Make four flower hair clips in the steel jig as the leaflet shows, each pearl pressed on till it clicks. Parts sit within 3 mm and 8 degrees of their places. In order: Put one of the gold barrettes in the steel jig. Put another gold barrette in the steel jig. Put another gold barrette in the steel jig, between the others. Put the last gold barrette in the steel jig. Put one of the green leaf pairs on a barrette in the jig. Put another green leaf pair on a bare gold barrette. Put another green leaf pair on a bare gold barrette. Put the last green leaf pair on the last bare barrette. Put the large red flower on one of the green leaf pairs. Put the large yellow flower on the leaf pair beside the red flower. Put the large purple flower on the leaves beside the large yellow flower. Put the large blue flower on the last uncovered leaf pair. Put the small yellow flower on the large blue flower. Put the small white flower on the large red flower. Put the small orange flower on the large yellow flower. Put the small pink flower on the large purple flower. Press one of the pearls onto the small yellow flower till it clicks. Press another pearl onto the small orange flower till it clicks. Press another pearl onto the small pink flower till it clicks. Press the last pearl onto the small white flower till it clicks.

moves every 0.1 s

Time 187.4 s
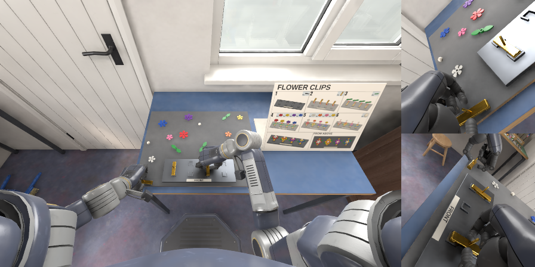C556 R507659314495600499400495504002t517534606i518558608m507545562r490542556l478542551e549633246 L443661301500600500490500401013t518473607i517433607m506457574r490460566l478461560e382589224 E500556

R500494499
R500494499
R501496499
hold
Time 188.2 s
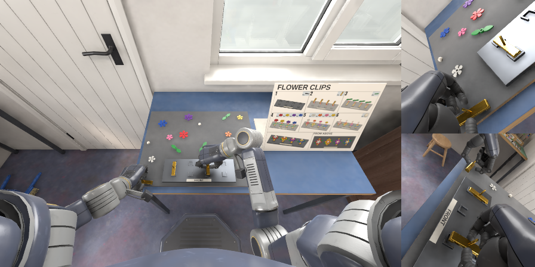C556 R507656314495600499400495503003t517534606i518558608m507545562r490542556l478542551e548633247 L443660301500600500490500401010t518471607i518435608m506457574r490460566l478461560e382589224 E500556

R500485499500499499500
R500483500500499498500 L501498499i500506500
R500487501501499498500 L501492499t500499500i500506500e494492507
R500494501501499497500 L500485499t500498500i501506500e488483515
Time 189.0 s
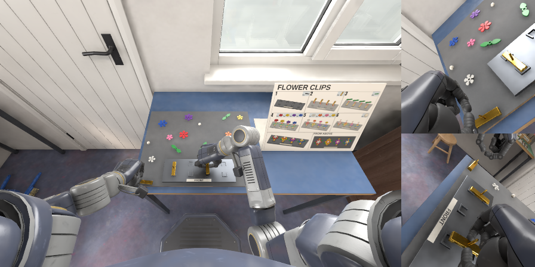C556 R507657314500600500400500501003t517534606i518558608m507545562r490542556l478542551e547632249 L443648300500600500490500401000t518464606i519448608m506457574r490460566l478461560e375575235 E500556

R501508499 L501490499t500497500e497491505
Lt500497500e500498501
Lt500496500
Lt500495500
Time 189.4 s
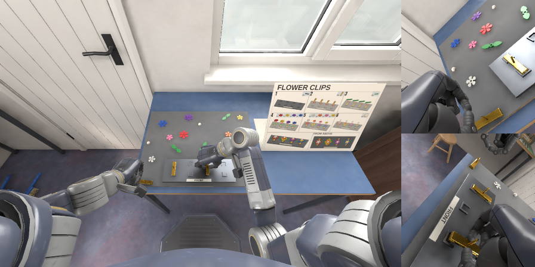C556 R507658314500600500400500501003t517534606i518558608m507545562r490542556l478542551e547633248 L443646301500600500490500401000t518461607i519448608m506457574r490460566l478461560e374573236 E500556

Lt500499499i500502499
R501498499e497503502 L501503499t500498498i500503498m500500498r500499498l501499498e500503500
Re495508503 L501507499m500500497r500500497l501500497e500508500
Re495512505 L500511499m500500497r500500497l501500497e500512500
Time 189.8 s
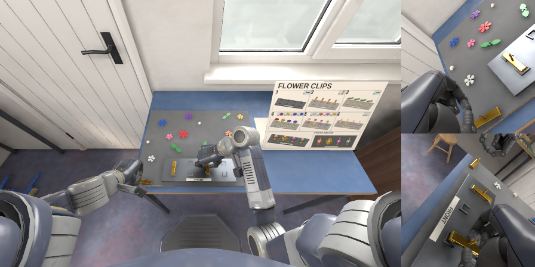C556 R507656314500600500400500501003t517534606i518558608m507545562r490542556l478542551e546632248 L443646301500600500490500401000t517460606i519449607m507457572r490460564l479461557e374572236 E500556

R500500500e496512506 L500512499m500500497r500500497l500500498e500512501
Re497510505 L501510499l500499498e500511501
R501500499 L501506499m500500498r500499498e500507500
hold
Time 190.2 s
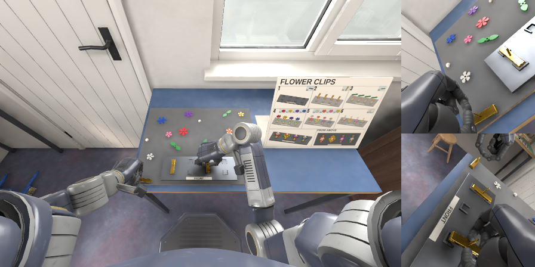C556 R507652314500600500400500501003t517534606i518558608m507545562r490542556l478542551e545632250 L443646300500600500490500401000t517460606i519449607m507457569r490459561l479460555e374573236 E500556

R501499499
hold
hold
R501495499 L501496499500501500500t500499499
R501490499 L501492499500502500500t500502500i500498500m500500501r500500501l500500501
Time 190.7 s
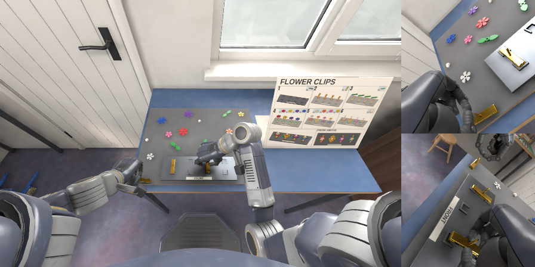C556 R507652314500600500400500501003t517534606i518558608m507545562r490542556l478542551e545632251 L443646300500600500489500401000t517460606i519449607m507457569r490459561l479460555e374572236 E500556

R501485499 L501491500500506501500t500508502i499491501m500500502r500500502l500500502
R501482499 L502493500500511501500t500511500i498485500m499499504r500499503l500500503
R500486500 L502501499501513500500t500511501i498487500r500499503l500500502
R501493499 L501508499501512500500i499492500m500500502r500500502l500500502
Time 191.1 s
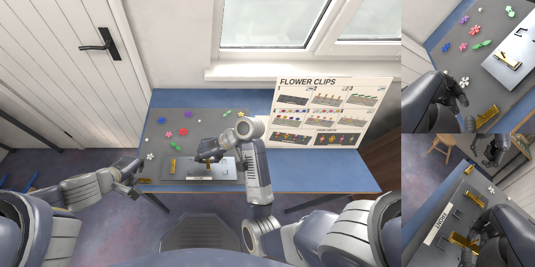C556 R507644314500600500400500501003t517534606i518558608m507545562r490542556l478542551e543632253 L443644301499600500475500403009t517470607i518436607m506456572r490459564l478460558e373564239 E500556

R501506498 L500510499500507500500t500503500m500500502
R501517499 L501508499500503500500r500501501
R501519499 Lt500500499r500501501l501501501
R501515499 Lm500500501
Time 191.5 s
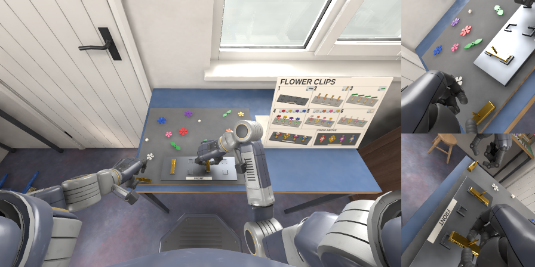C556 R507650314500600500400500501003t517534606i518558608m507545562r490542556l478542551e545632251 L443647301499600500468500405014t517473607i517433608m506456574r490459565l478460559e373564240 E500556

R501508499
R500502500501500500500
hold
R501499499
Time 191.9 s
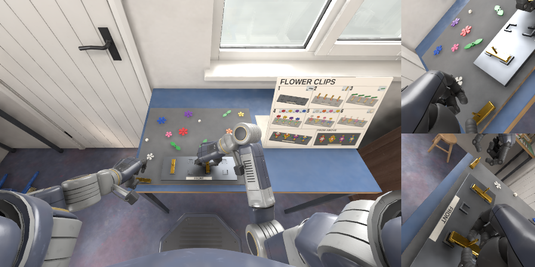C556 R507652314500600500400500501003t517534606i518558608m507545562r490542556l478542551e545632250 L443647301499600500468500405013t517473606i517433608m506456574r490460566l479461560e373564240 E500556

L501501499
R502501500499502504500 L501506499
R503503500498504506500 L500511499
R503504500499503504500 L500514499
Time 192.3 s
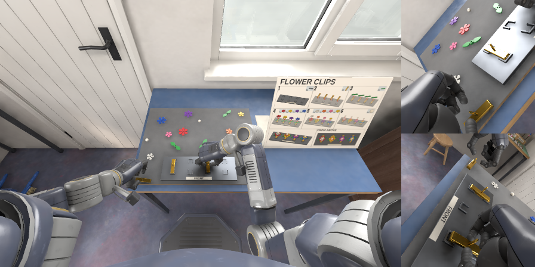C556 R507652314495600499400495504003t517534606i518558608m507545562r490542556l478542551e546632249 L443650300499600500468500405013t517473606i517433608m506456574r490460566l479461560e373566239 E500556

R502503499500501502500 L501514499500500499500
R501502498 L501512499
R500501496 L500509499t500496500i500504500
R499501496 L501506499t500495500i500505500
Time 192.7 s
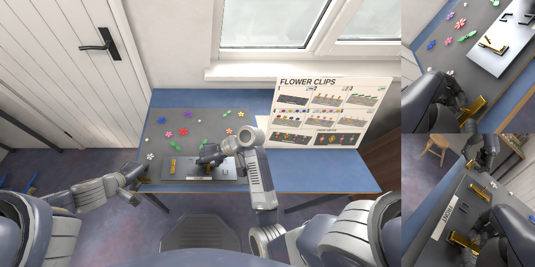C556 R507653314493600499400493505002t517534606i518558608m507545562r490542556l478542551e547633248 L443655300500600500468500405013t517473606i517433608m506456574r490460566l479461560e374571238 E500556

R498501498 L501503500i500505500
R499501500 Li501505500
R500500502 Li500505500
R502500502 Lt500499500
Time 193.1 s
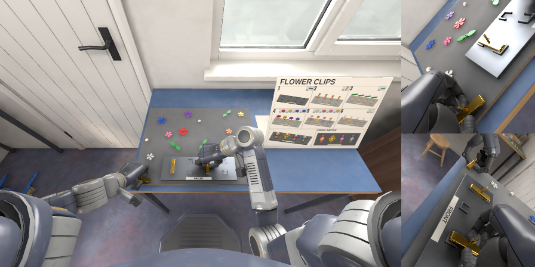C556 R507654314494600499400494505003t518534606i518558608m507545562r490542556l478542551e547632248 L443656301500600500468500405005t517468606i518439608m506456574r490460566l479461560e374572238 E500556

R503500500 Lt500498500i500505500
R502500499 Lt500497500
R501501498 Lt500500499i500501500
Lt501498498i501503498m500500498r500500499l500500499
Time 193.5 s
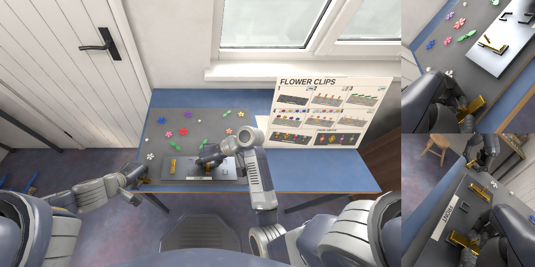C556 R507654314494600499400494505003t518534606i518558608m507545562r490542556l478542551e547633248 L443656301501600500468500405004t517467607i518441608m506456574r490460566l479461560e374572238 E500556

R500501499 Lt501496497i501504497m500500497r500500497l500500497
Li501504498m500500497l501500497
Lt500496499i500504498m500500497r500500497
Lm500500497r500500497l501499497
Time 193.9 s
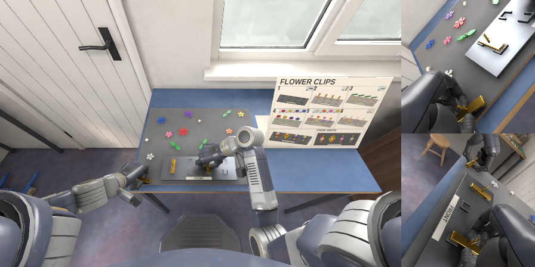C556 R507654314494600499400494505003t518534606i518558608m507545562r490542556l478542551e547633248 L443656301500600500468500405002t518466605i518441607m506456571r490460563l479461557e374572238 E500556

Lm500500497
Rt501502500i501496498r500501500 L500499499i501505499m500500497r500500497
Rt500501500i500499499r500501500 L500493499m500500497r500500497l500500498
Rt500499500i500501500r500499500 L502485500
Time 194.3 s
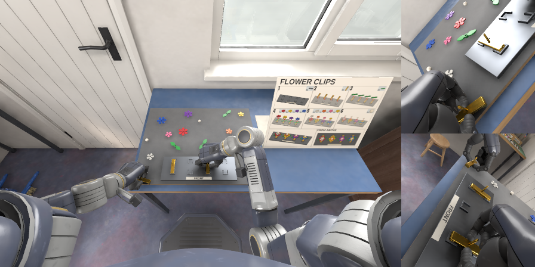C556 R507654314494600499400494505003t518533606i519558608m507545562r490543556l478542551e547633248 L443655301500600500468500405002t517466606i518442608m506456567r491460560l479460554e374571238 E500556

Rt500498500i500502500r500499500 L510477502500504501500m500500497r500499497l500500498
R501500499t500496501i500503500 L522472505500509500500
R501494499t500495501i499504500 L538475511500517500500e499482559
R501487499t500493501i499506500m500499505r500498503l501498504 L552482515500523500500m500499498r499499499l500499499e509488581
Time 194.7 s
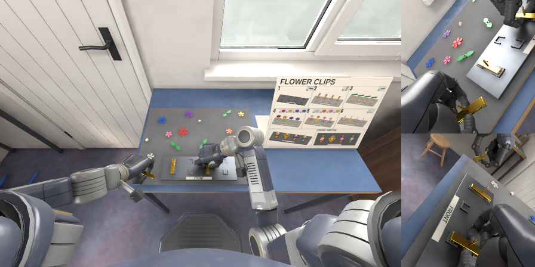C556 R507653314494600499400494505008t518530607i518562608m507545562r490542556l478542551e547633248 L453645304500600500455500411002t517466606i519442608m506456564r491459557l479460552e373563254 E500556

R502481500t500497500m500499506r500499506l500499503 L558490516500525500500e521491587
R502477502500502500500t500500499m500501507r500499505l501498506 L556496515500525500500
R505479511500508500500m500500506l500499503 L544498511501519500500r500498499l500499499
R509484522500515500500m500500505r500500502l500500503 L528499506501512500500
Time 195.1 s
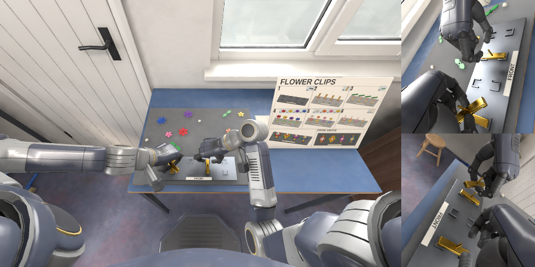C556 R508645316494600499401494510012t518528606i517566608m507545570r490540561l478540556e544632251 L475642310499600500427499432003t517466606i519442608m506455563r490458556l478459551e384559286 E500556

R514491536500523499500i500499500m500499504r500500502l500500502 L513499502500506499500
R517496547500530498500r500500502
R519499551500533498500r500500502e486495518
R520500553500533499500r500500502l500500501e485493519
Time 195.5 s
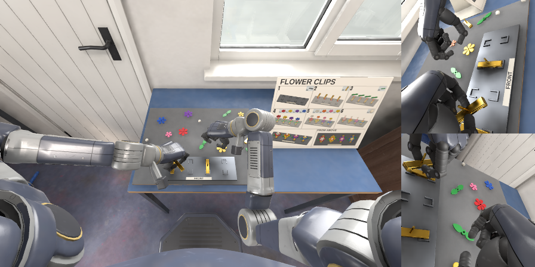C556 R515642336496600501414496550011t518528606i517565608m507544574r490540564l478540558e539630259 L478642311500600500423500436003t517466606i519442608m506455563r490457556l478458551e387558290 E500556

R520499553501533499500r500500502e486492521 L501500499
R521499553501531498500r500500502
R520500553500523498500
R520500553500515498500l501499501
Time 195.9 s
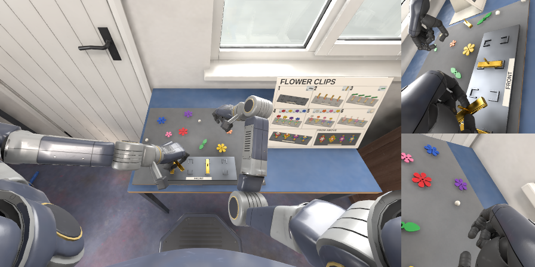C556 R524642359498600501443498582011t518528606i517565608m507544574r490540566l478540559e533625272 L479642310500600500423500436003t517466606i519442608m506455563r490457556l478458551e387559290 E500556

R520501553
R519503551500502499500
R516511541
R511517529501500499500
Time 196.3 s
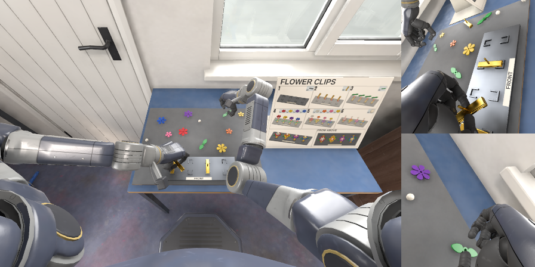C556 R532645381499600499449500586011t518528606i517565608m507544574r490540566l479539560e534616289 L479642310500600500423500436003t517466606i519442608m506455563r490457556l478458551e387559290 E500556

R506518515
R502514504
R500508499
hold
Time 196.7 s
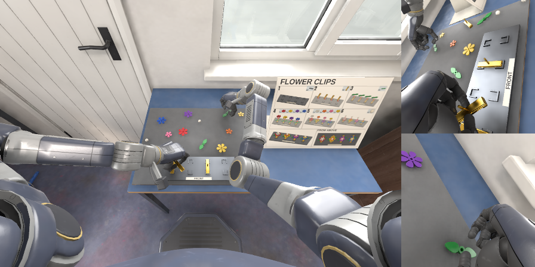C556 R534651385500600500449500586011t518528606i517565608m507544574r490540566l479539560e535615291 L479642310500600500423500436003t517466606i519442608m506455563r490457556l478458551e386559290 E500556

hold
hold
Le498506497
R501500499 L500500499e493520488
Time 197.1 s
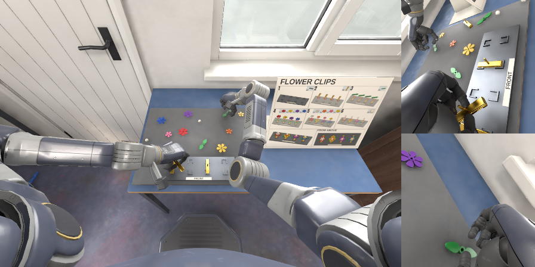C556 R534651385500600500449500586011t518528606i517565608m507544574r490540566l479539560e535615290 L479642310500600499423500436003t517466606i519442608m506455563r490457556l478458551e386560289 E500556

Le491531481
Le492535478
Le494537476
Le498538476
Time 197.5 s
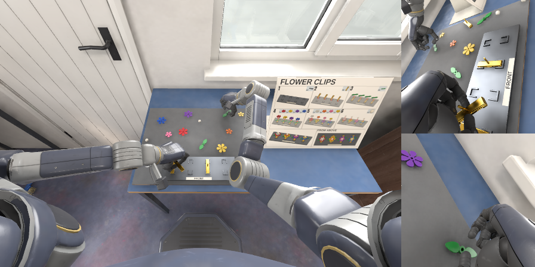C556 R534651385500600500449500586011t518528606i517565608m507544574r490540566l479539560e535615290 L478642310500600500423500436003t517466606i519442608m506455563r490457556l478458551e382575279 E500556

Le502539475
Le506540474
R500499499 Le509540473
Le513539473
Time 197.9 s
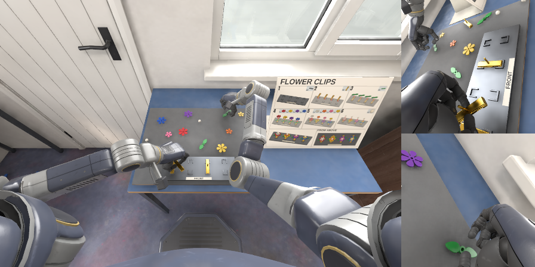C556 R534651385500600500449500586011t518528606i517565608m507544574r490540566l479539560e535615290 L478642310500600500424500436003t517466606i519442608m506455563r490457556l478458551e384593267 E500556

Le518538473
Le522538473
Le526536474
Le529534475
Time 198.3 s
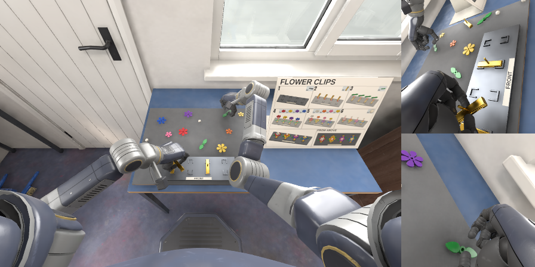C556 R534651385500600500449500586011t518528606i517565608m507544574r490540566l479539560e535615290 L478642310500600500423500436003t517466606i519442608m506455563r490457556l478458551e394609254 E500556

Le532531476
Le535529478
Le538526479
Le536521483
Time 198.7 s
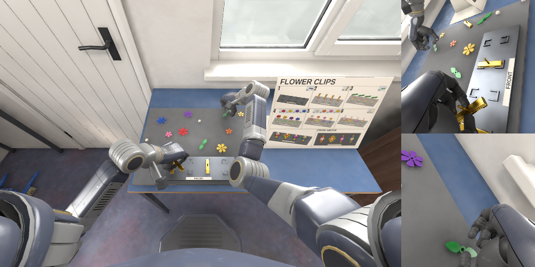C556 R534651385500600500449500586011t518528606i517565608m507544574r490540566l479539560e535615290 L478642311500600500424500436003t517466606i519442608m506455563r490457556l478458551e409622244 E500556

Lt502497499i501505497
Le507503498
hold
hold
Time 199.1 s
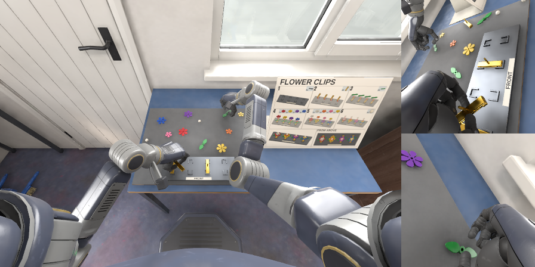C556 R534651385500600500449500586011t518528606i517565608m507544574r490540566l479539560e535615290 L478642311500600500424500436003t519467606i519442607m506455563r490457556l478458551e414625241 E500556

L503500499500505500500
L506500500500511500500
L510499502500519500500
L513500503500526500500
